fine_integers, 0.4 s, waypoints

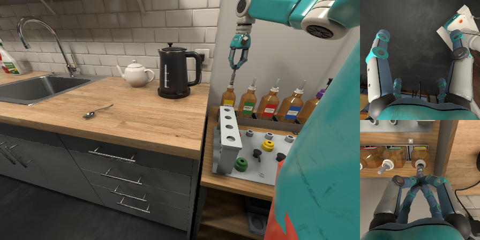R 384 -713 296, 0 -1 -100, 96 -27 1, 5, tips 0 -11 122, 10 0 122, 0 8 121, -9 0 122. L 507 315 291, 0 0 -100, 0 -100 0, 126, tips 0 73 123, 73 0 123, 0 -73 123, -73 0 123. Base. Head -47 33. Camera 136 -65 415, 57 -61 -54, -73 -68 0
38394,-71338,29603,24974,18848,-85,548,0,-1066,12187,978,0,12175,0,822,12139,-885,0,12156,50653,31522,29068,31414,1,-26,12610,0,7271,12312,7280,0,12308,0,-7279,12309,-7280,0,12308,0,0,0,-8214,5751

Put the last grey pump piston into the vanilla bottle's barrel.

38362,-71056,28624,25000,18861,-59,0,0,-492,11953,98,0,11687,0,-49,11657,64,0,11646,50687,31524,29049,31415,0,-15,12610,0,7273,12311,7282,0,12307,0,-7282,12307,-7282,0,12307,-2,-4,2,-8210,5752
